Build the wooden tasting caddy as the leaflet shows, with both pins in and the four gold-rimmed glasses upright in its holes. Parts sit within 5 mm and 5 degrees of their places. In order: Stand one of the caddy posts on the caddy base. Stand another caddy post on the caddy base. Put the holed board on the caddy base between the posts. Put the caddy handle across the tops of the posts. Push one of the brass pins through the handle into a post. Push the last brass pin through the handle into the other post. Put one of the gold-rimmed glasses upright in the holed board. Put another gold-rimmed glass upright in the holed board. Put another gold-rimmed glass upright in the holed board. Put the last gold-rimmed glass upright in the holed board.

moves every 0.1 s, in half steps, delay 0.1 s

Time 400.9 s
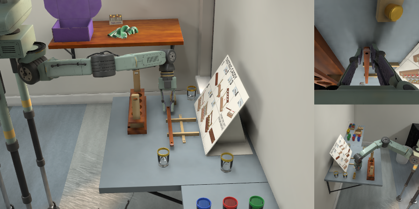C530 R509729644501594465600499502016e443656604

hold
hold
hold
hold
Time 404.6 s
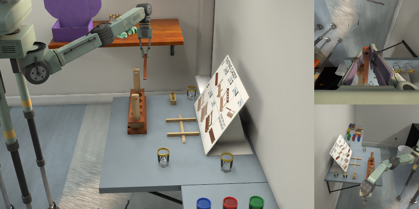C530 R477699749501594466600500502015e427653696

R460466507
R480484487
R490496483
R496500489
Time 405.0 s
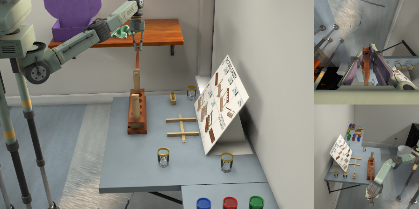C530 R470693751502594466600499503015e429649691

R498500496
R500500497
hold
hold
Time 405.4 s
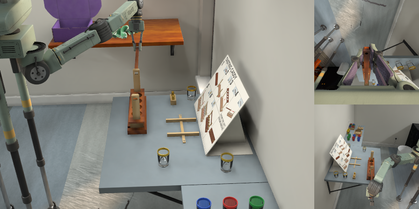C530 R469693750501594466600500502015e430649690

hold
R499500492
R496500485497498500500
R499500482
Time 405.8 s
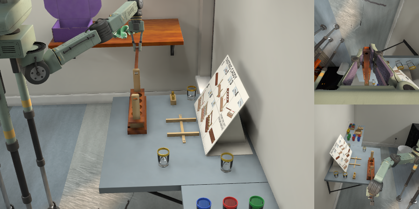C530 R469693748501594465600500503015e432648687

R499500482
R502500477
R502500471
R502500461
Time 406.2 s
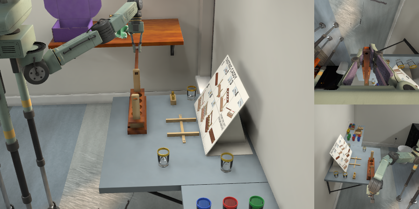C530 R469693743502594465600500503015e435647681

R501500448
R503498430
R504498415
R505498406
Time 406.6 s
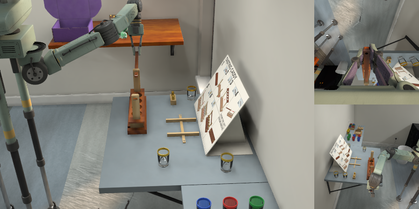C530 R469693730502594465600499504015e441643665

R505500404
R504500405
R505498404
R504498405
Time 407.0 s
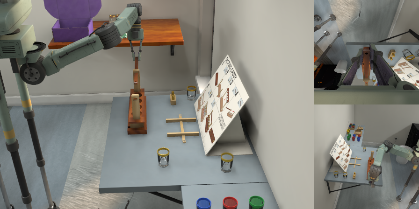C530 R470693710502594465600499504015e445640645

R504500408
R504500405
R504498411
R504498431
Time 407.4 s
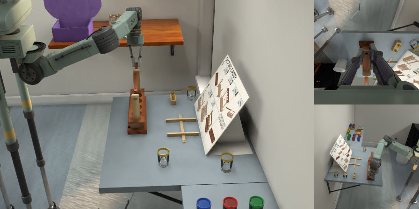C530 R471693691502594465600499504015e443638626

R502500454
R501500468499500502500
R501500476
R501500478
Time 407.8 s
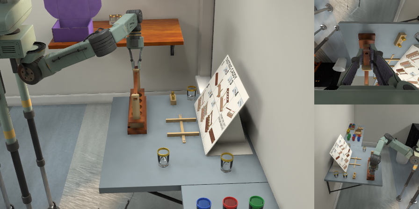C530 R471693683501594465600500503015e442637619

R500500480500500500500
R502500481e492492481
R502500481
R501500488
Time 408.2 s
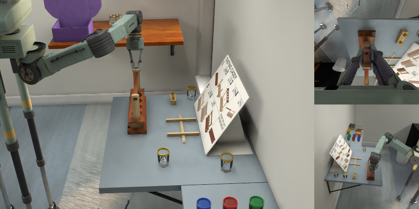C530 R471693679501594465600500504015e441636615

R500498493
hold
hold
hold
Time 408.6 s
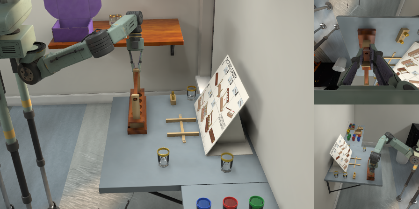C530 R471693678501594465600500504015e440636614

R500500500500500500511
hold
hold
hold
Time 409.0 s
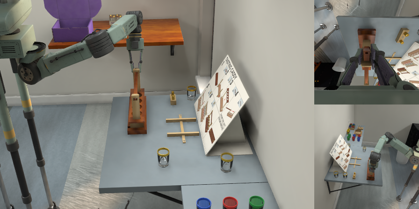C530 R471693678501594466600500504026e440636614

R499502514
R499500542
R496500562
R496500565
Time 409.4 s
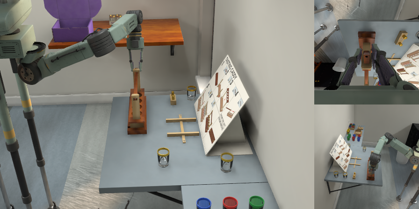C530 R471693685501594465600500503026e442637621

R491502548
R482502524
R476500505
R480498497
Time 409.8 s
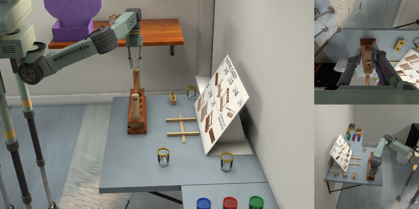C530 R468693692501594465600500504026e443637626

R490500490
R496500482
R500500477
R501500476
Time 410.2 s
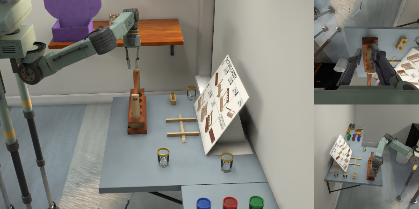C530 R466693689501594466600500504026e442636623

R502500477
R501500478
R500500483
R500500490
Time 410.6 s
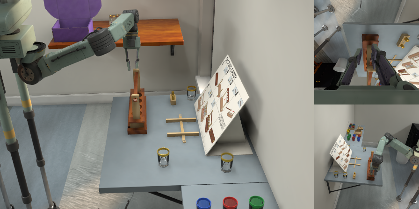C530 R466693684501594466600500504026e441636618

R501500496
hold
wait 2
R504488511
R513480520503500500506
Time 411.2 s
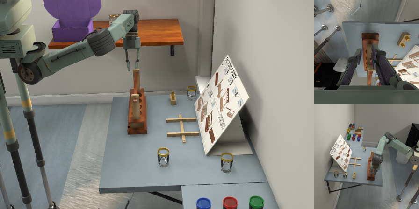C530 R467693684501594465600500503026e441636619

R535488516510500500500
R559508504519500502500
R581528496524502501500
R592540491524502501500
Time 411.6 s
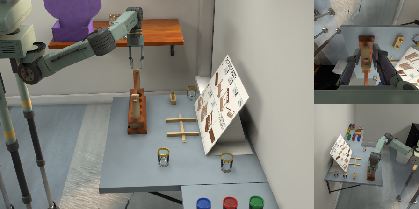C530 R475692686500597474600500503032e442639618

R592548487523500500500
R592552484523500500500
R590554480521500498500
R588554479518500499500
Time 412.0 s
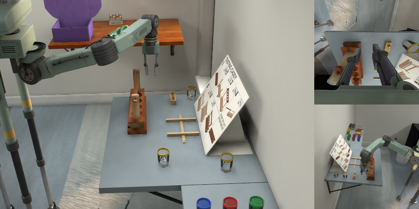C530 R494702684499599490600501502032e445649614

R588552473514500498500
R584548471511500498500
R564534475
R544524481504500498500
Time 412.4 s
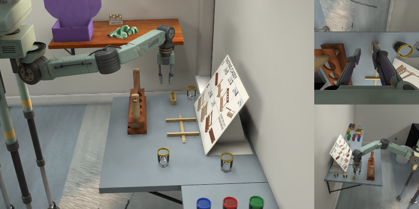C530 R511712678499600499600501502032e447657616

R523512490
R512506494
hold
hold
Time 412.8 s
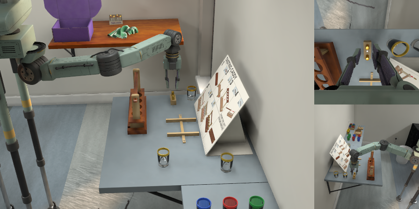C530 R516714676500600500600500502032e448659617

R500500500
hold
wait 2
R502514501500500500496
R502528501500500500490
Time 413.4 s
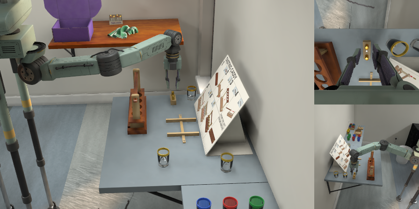C530 R516715676500600500600500502032e448659617

R500532500
R500526500
R500518500
R500514500
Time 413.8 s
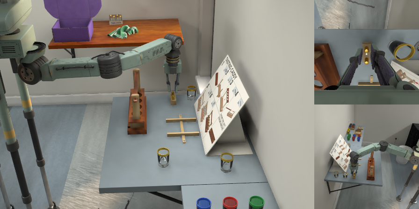C530 R516720676500600500600500502022e448662616

R500510500
hold
hold
R500500500500500500484
hold
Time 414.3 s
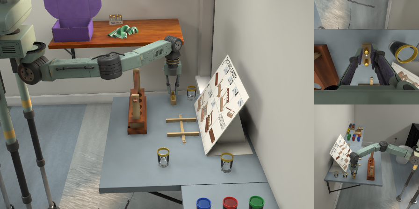C530 R516722676500600500600500502022e448662616

hold
hold
hold
hold
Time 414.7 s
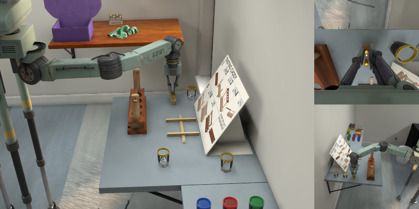C530 R516722676500600500600500502012e448662616

hold
hold
R500496500
R500484500
